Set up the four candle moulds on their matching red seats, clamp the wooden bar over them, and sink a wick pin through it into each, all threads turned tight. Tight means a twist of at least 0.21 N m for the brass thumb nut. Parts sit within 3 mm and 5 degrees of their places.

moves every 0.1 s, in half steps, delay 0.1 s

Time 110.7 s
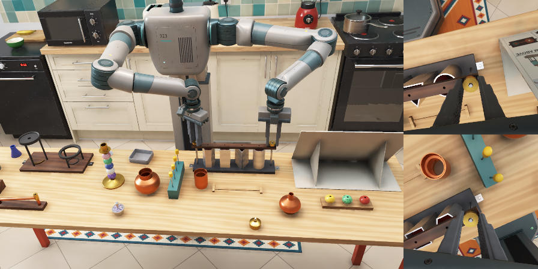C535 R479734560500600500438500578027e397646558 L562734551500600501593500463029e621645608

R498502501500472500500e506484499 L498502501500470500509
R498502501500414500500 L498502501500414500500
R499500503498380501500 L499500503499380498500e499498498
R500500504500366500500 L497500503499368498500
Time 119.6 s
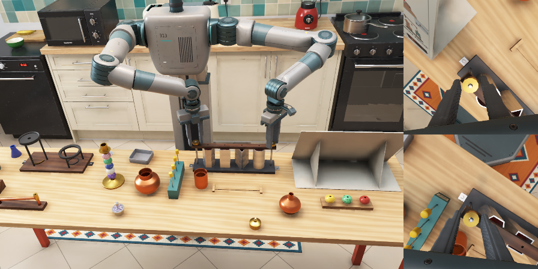C535 R479734560500600501588500547038e399640558 L562734551500600500447500415038e621647609

R499500503500372500500 L498500501499372498500
R496500502500380500500 L496500502500380500500
R496500502500416500500 L496502502500416500500
R496502502498458501462 L499502503500458500462
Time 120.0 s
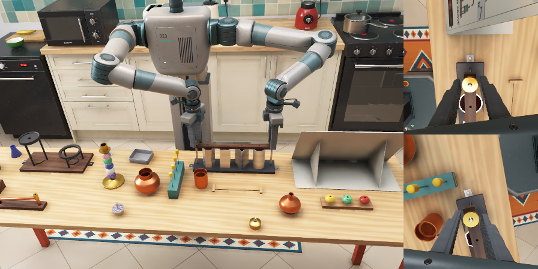C535 R479734560500600501542499591038e399639558 L562734551500600500509500400038e621648609

R499502503
R499502503500500500500 L500500500500500500500
hold
hold
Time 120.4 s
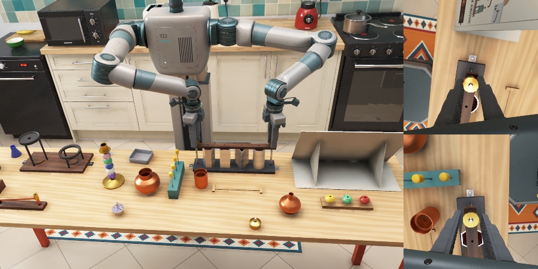C535 R479734560500600500532500595038e400639558 L562734551500600500520500402027e621648609

hold
hold
hold
hold
R498500501498546501500 L498500501500548500500
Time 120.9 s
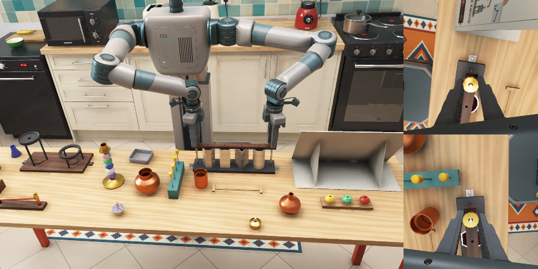C535 R479734561500600501533499595029e399639558 L562734551500600500520500402027e621648609

R498500501498592501500e502490499 L498500501500594500500e501492497
R498500501498626501500 L498500501500626500500
R498500501500634500500 L500500500500634500500
R498500501500636500500 L500500500500636500500
